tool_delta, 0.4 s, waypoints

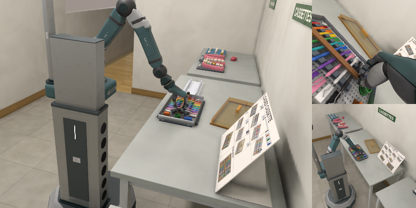R 175 603 1314, 5 100 -1, 98 -5 -20, 15, tips 15 30 125, 21 60 126, 4 61 126. Base. Camera 656, 3 41 91, 100 -7 0

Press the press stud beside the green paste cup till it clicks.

R500500500500500500485t500508498i499493499m500495499 B500500500
